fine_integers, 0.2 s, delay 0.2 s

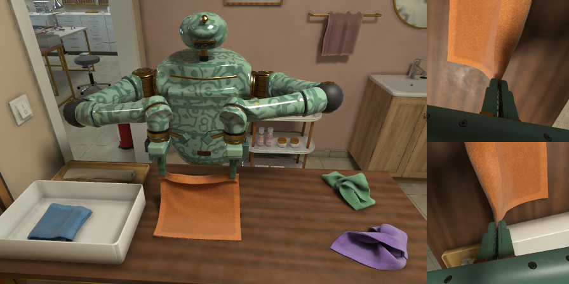R 435 -109 140, 6 0 -100, 100 0 6, 4. L 435 119 140, 6 0 -100, -100 -1 -6, 4. Base. Camera 1153 99 686, -86 -5 -51, -6 100 0
43527,-10860,14006,21865,21957,694,394,43466,11864,14018,-22010,21792,-647,386,0,0,0

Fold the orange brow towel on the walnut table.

41341,-10820,11408,21901,22026,592,145,41328,11830,11411,-22074,21853,-606,152,-3,-8,1
